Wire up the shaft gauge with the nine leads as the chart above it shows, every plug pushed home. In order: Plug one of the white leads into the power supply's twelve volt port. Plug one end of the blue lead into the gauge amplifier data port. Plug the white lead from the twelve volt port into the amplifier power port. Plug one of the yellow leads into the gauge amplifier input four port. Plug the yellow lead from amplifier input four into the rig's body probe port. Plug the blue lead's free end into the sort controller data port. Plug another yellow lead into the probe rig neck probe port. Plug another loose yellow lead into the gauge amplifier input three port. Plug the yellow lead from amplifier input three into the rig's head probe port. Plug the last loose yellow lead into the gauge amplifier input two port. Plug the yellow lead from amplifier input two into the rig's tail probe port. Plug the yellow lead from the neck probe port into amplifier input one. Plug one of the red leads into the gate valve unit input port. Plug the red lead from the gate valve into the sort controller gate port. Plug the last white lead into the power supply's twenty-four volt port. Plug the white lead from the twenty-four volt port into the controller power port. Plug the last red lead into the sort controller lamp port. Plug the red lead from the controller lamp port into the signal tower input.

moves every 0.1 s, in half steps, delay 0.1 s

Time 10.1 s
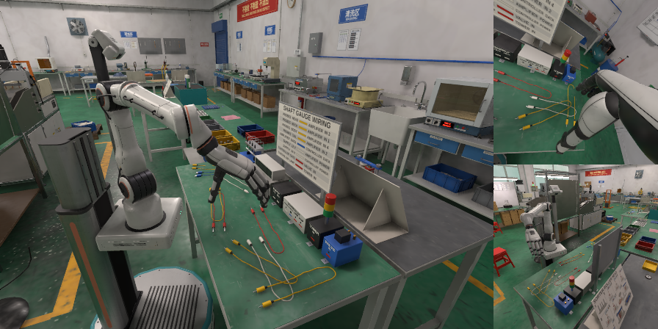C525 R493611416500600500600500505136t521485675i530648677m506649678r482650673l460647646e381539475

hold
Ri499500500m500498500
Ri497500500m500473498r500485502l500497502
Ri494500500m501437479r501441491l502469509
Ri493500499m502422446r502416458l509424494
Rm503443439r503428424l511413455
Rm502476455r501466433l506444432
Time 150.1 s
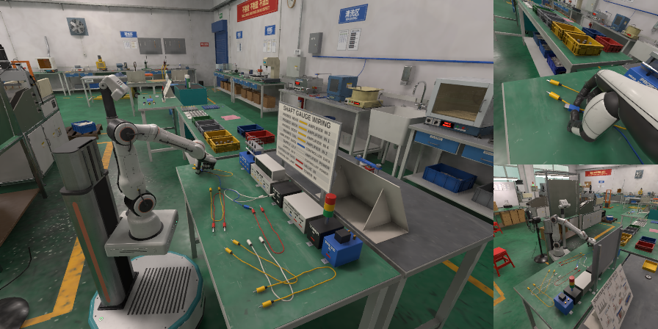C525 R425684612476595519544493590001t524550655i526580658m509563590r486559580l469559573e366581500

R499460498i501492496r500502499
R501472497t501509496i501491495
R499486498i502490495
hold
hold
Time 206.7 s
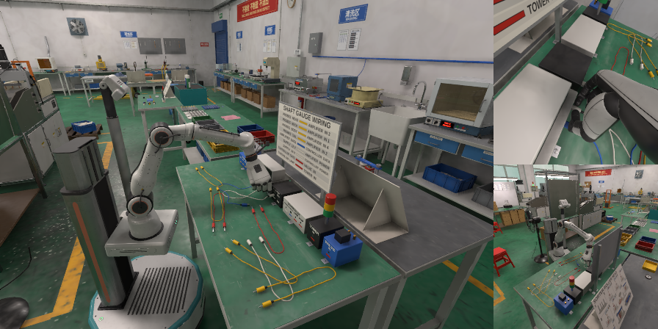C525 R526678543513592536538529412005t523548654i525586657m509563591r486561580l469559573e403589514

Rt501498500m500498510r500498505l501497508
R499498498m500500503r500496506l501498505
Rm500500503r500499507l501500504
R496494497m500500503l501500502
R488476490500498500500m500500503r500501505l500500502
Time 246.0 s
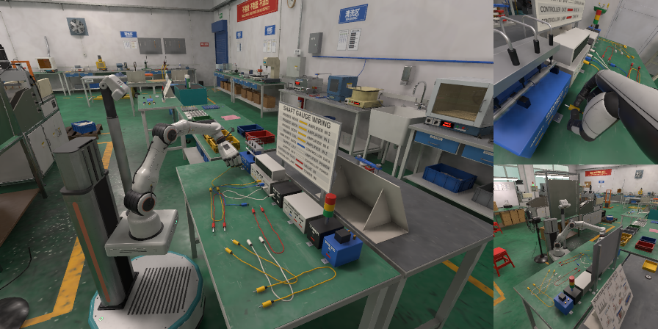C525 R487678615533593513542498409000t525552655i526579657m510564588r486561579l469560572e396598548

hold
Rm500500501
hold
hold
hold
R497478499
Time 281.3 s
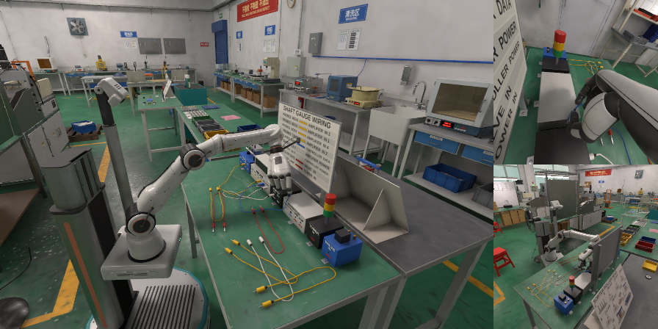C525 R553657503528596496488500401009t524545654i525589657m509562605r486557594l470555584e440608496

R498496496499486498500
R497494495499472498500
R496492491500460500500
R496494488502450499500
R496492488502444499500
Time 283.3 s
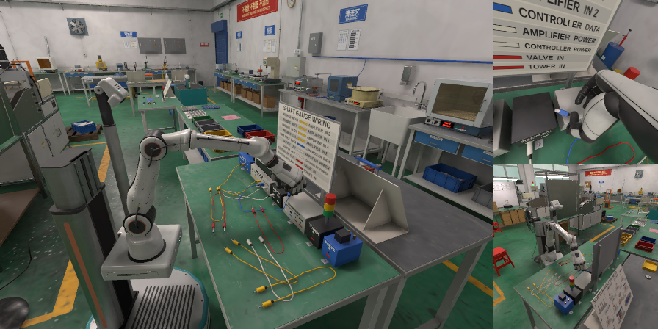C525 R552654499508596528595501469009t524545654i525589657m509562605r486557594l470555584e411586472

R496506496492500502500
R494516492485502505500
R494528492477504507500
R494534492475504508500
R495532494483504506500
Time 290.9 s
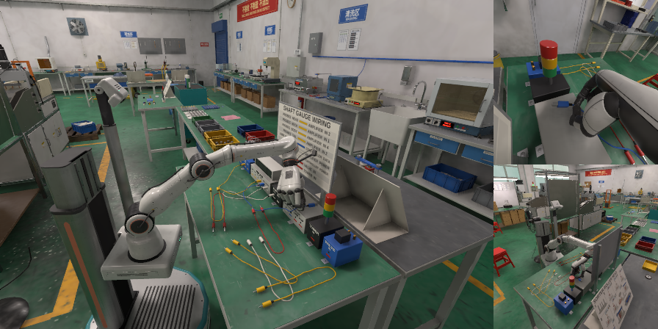C525 R564664476534593485463499407000t525563653i526580655m510564589r486561579l469560572e451616489

R496504497
hold
R499498498
Rt501503497i501495497m500499504r500499502l501499502
Rt500491500i500502500m499499508r500499506l501497507
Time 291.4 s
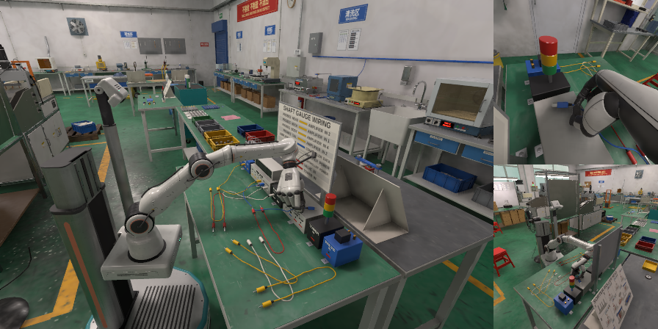C525 R564666476534593486463499407000t525563653i526580655m510564589r486561579l469560572e451616489

Rt500483501i499508501m499498514r500495510l502495509
Rt500483502i499509502r500497511l501497509
Rt500488502m500500507
Rt500496501m500500503r500500503l500501504
Rm500500502r500500502l500500502
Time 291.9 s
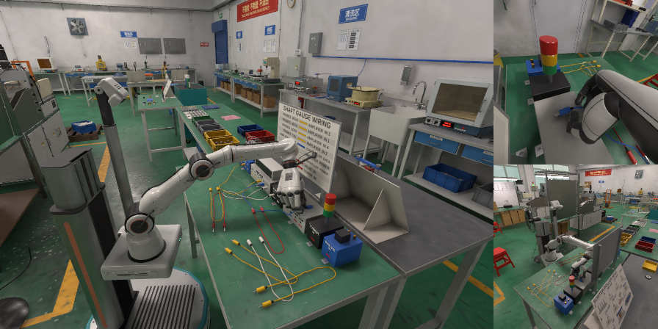C525 R564666477534593485463499407009t525544655i525589657m509562603r486557592l470555583e451616489

Rm500500502
hold
hold
hold
R491500496504492507500
R485500492505484515500
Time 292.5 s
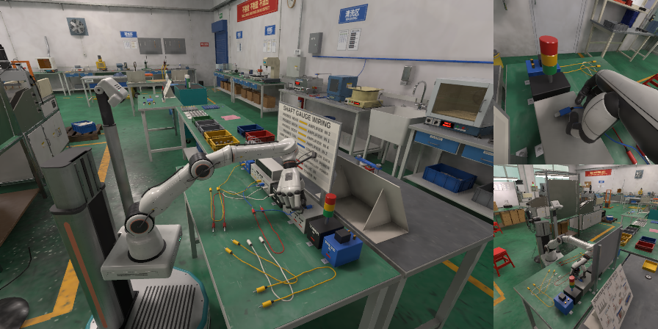C525 R563666476532594487465499406009t525545655i525589657m509561605r486557594l470555585e450615489

R484500490507482519500
R485500492506484517500
R490500494504490509500t499500500
hold
Ri499500500
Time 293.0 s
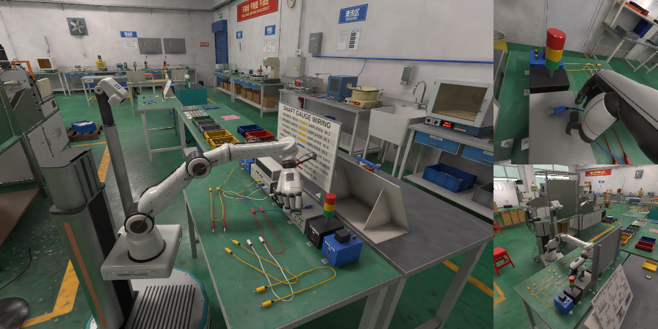C525 R560666475523597495476500403009t525545654i525589656m509561605r486557594l470555585e448613486

hold
Rt500504500i500495500
hold
Rt500504500
Rt500503500i501495500
hold
Rt500502500i501495500
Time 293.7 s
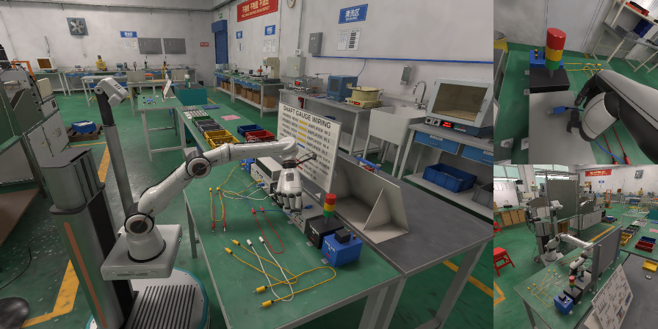C525 R560666475523597495476500403002t525549654i525584656m509561605r486557594l470555585e448613486

Rt500503500i500495500
hold
Rt499503500i500495500
Rt499503500
Rt500503501i501495500
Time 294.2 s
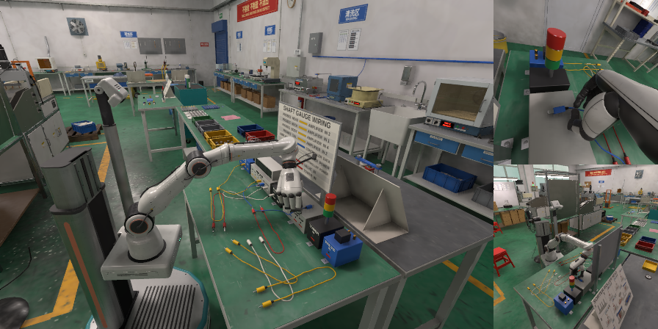C525 R560666475523597494476500403000t524553654i526576657m509561605r486557594l470555585e448613486

Rt500504501i501495500
Rt500504500i501495499
Rt500505500
Rt501505497i501494496m500500499r500501499l500500499
Rt501509495i502490494m500500496r500500496l501500496
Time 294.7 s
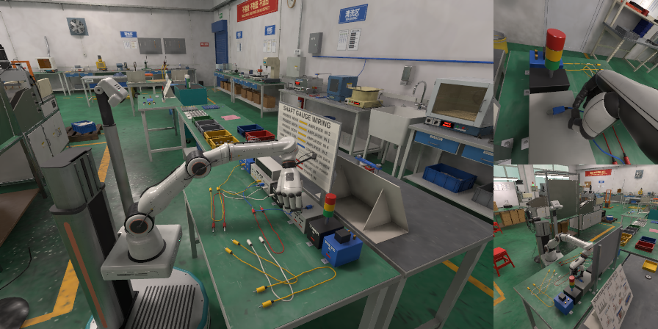C525 R560666476523597495476500403000t524556655i527574658m509561605r486557594l470555585e448613486

Rt502513493i503486491m500499495l501501496
Rm500500495r500500496l502501496
Rm500500495r500500496l501501496
Rm500500495r500500496
Rm500500496r500501496l500500497
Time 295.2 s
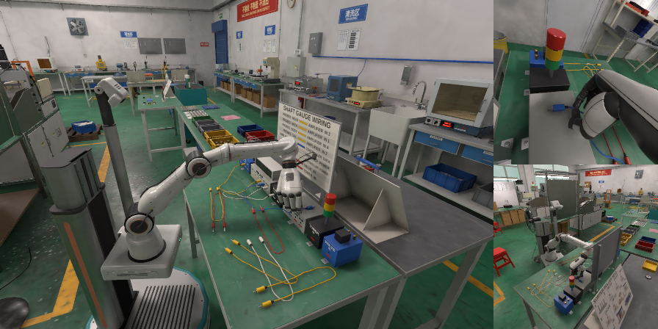C525 R560666475523597494476500403000t524556655i527574657m509562598r486557588l471556579e448613486

Rm500500496r499501496l500501497
Rm500500496r499501496l500501497
Rm500500496r499501496l500501497
Rm500501496l500501497
R498496496r500502498l500501498
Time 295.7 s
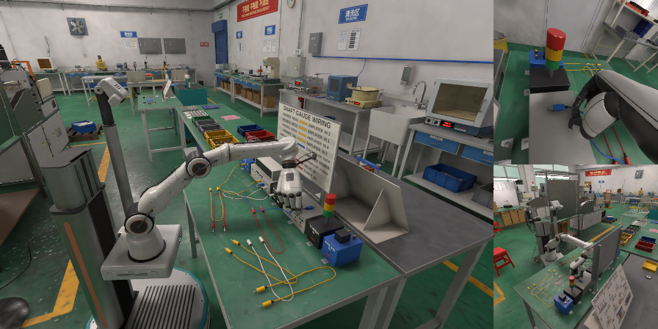C525 R560666475523597495476500403000t524556655i527574657m509562592r486558582l469558574e448613486

R498486496499502498500m500502498l500501498
R502474495498508496500r500502499l500501499
R504466494498514492500t501509495i502490494m500501499r499502499
R507470492496516488500t501508496i502492495r499502499
R509474491497514490500t501509496i502490495
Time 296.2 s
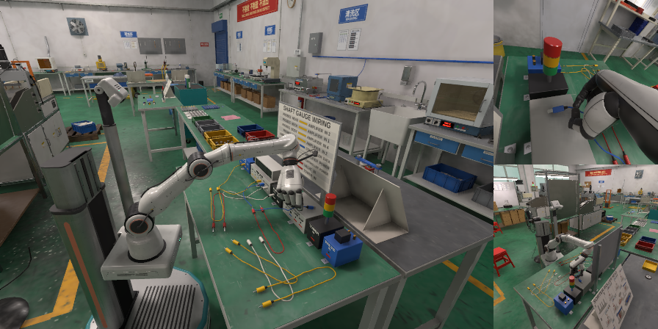C525 R561661474526596491469500405000t524556655i527574657m509564589r486560580l469559572e451616487

R509482491496512493500t502511495i502489494
R507488492497510495500t502512494i502488493
R503492496t502514493i503487492
Rt502512494i502489493
Rt502508496i502492495
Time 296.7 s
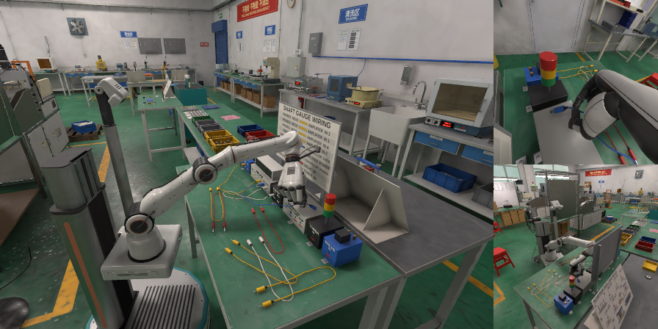C525 R563657473530594487461500408000t524556655i527573657m509564589r485561579l469559572e455621488

Rt501506497i501493496
hold
hold
hold
hold
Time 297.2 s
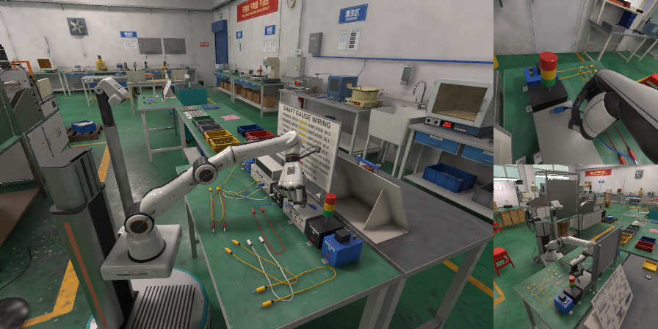C525 R563657473530594487461500408000t524555655i527573657m509564589r485561579l469559572e455621488

hold
R498508501
R497516504
R495520512499502498500
R490518521498502496500
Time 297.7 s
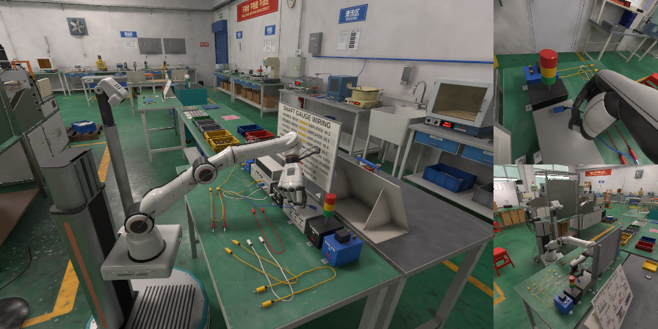C525 R563659473530594487461500408000t524555655i527573657m509564589r485561579l469559572e454620488

R488514529498502496500
R484506530t502508497
R485502528499500498500t501507497
R488502521499500498500
R492502515
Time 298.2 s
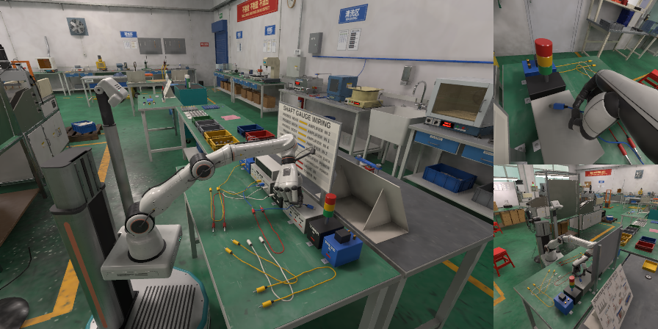C525 R561662481533593485460499408000t524555655i526573657m509564589r485561579l469559572e450617491

R492500511
R496498504
hold
hold
hold
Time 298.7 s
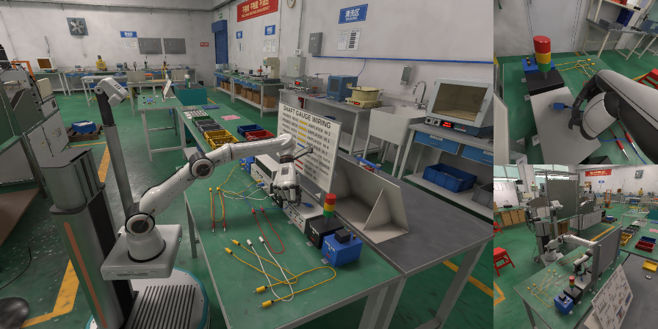C525 R560663484533593485460499408000t524555655i527573657m509564589r485561579l469559572e450617492

hold
R495502498503494501500
R490508498503486505500
R487508497504482507500t502508496
R490508498504482509500t502509496i502492495
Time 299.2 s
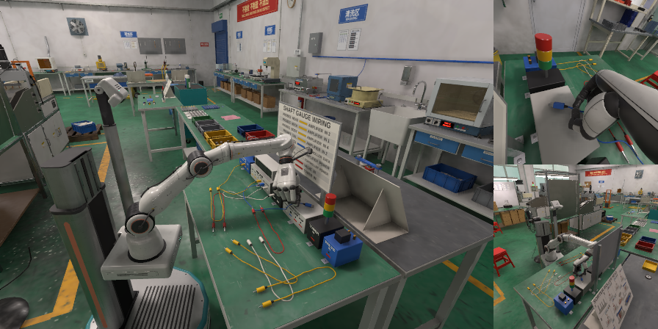C525 R559664484531594488466499406000t524555655i527573657m509564589r485561579l469559572e447612491

R493506499504486507500t502510495i502490494
R493506499502490504500
R494500501501494502500t501504496i500497496m500500503r500499502l501499502
R497500499t501492501i499511499m500498510r500498505l501497507
Rt500484502i497520500m499500510r501495510l501498508
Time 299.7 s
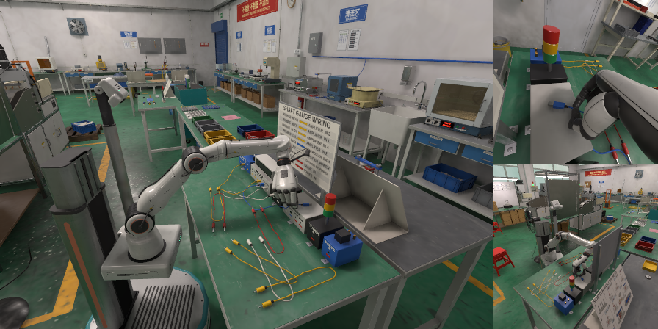C525 R557666484528596493476500403000t524555655i527574657m509564589r485561580l469559572e444609489

Rt500482503i497521501m499499512r500497511l501498510
Rt499484502i498512500l501499506
Rt500488501m500499505r500501505
Rt499492500m500500503l501500501
Rt499495499
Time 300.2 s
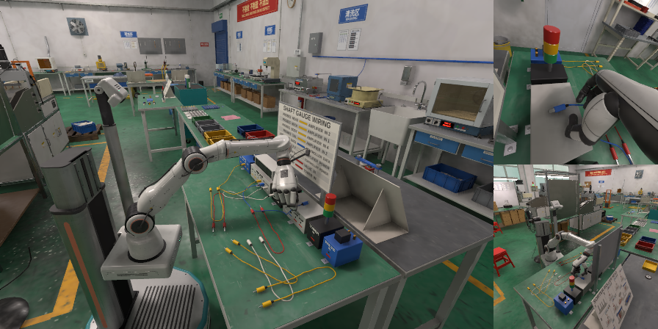C525 R557666484528596493476500403021t525536655i524595656m509562604r486557593l470556584e444609489

Rt499498499i500499500m500500501l500500501
R497500499t499500500
Rt500501500
Rt500505500i501497499m500500499r500500499l500500499
R499498498500498500500t500509499i501493498m500500496r500500496l501500496
R502498499500490500500i501494498m500500495l501501496
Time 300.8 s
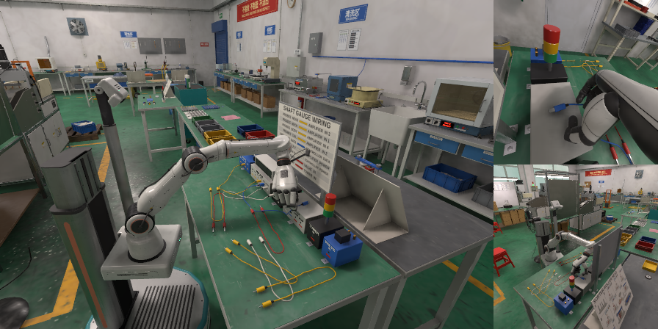C525 R557666484528596493476500403020t524536654i525593656m509561605r486557594l469556584e444609489

R505496497500478500500t500507498i500495498m500500495r500500496l501501496
R510494497499464498500t500498501i499505502m500500503r500500503l500500503
R513492496501456497500m500500503r500500503l500499504
R514494497502452499500
R513494496502452499500m500501502r500500501
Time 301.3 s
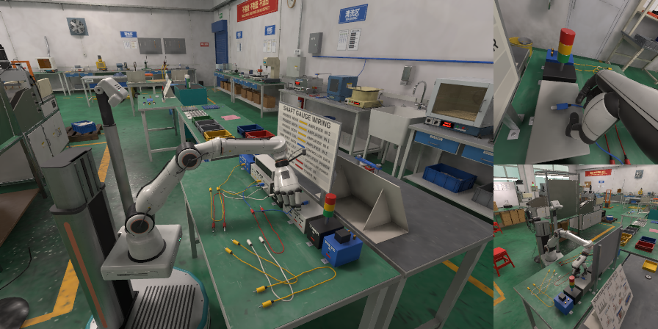C525 R560666484528596500501500400015t524541654i524593656m509561603r486557593l470556583e437602486

R516496496501450497500
R516496496501454497500
R516498496501470497500m500500501
R515498499501488497500
R512498501
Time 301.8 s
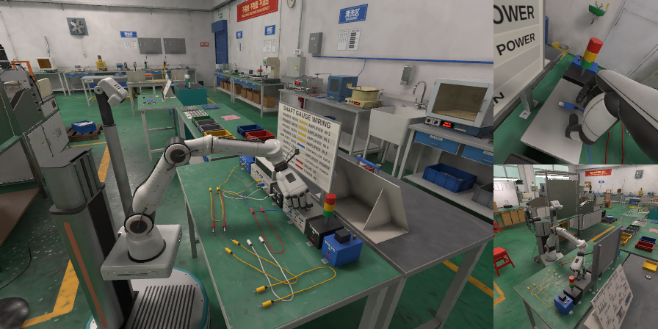C525 R565666484526596512541500409018t524539654i524595657m509562605r486557593l470555585e430596480

R508498498
R504498498
hold
hold
hold
R504498503504484503500
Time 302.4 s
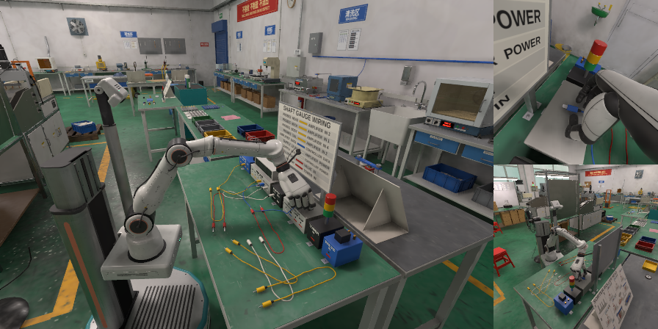C525 R567666485526596512541500409018t524539654i524595657m509562605r486557593l470555585e431597481

R509500504506472504500t500503500i500497500
R505500502505480502500t500505500i500495500
R501498502
R499500503502498499500i500501500
hold
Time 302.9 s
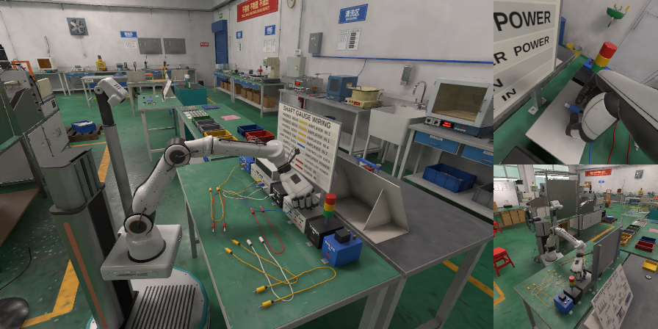C525 R568666486522596518553504415011t524544654i525591656m509562605r486557594l470555585e431596479

Rt500501500
Rt500498500i500497500
Rt501502498i501493498m500500497r500500497l500500497
Rt501507497i502489497m500499495r500500496l501500496
Rt501511496i502488496r500500496l501501496
Rt501510497i501490497m500500495r500500496l501501496
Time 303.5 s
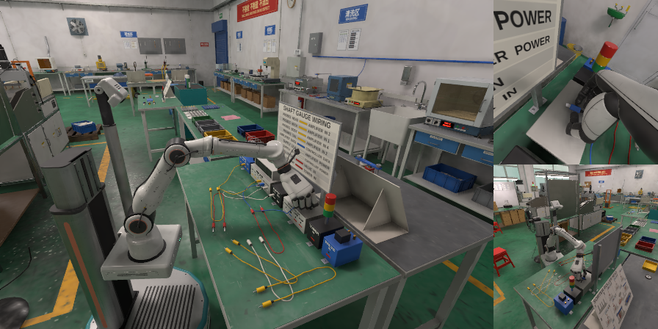C525 R568666486523596518553504415007t525546653i525587654m509562602r486557591l470556582e430596479

Rt499495503i498506504m500500503r500500503l500500503
R497496499t499493504i498508504m500500503r500500503l500499504
R492498506502504499500t499492504i498508504m500499505r499501505l500499505
R487498515502510499500t500497501i500504501m500501503r499500502
R485500519502512499500t500500499i500501500
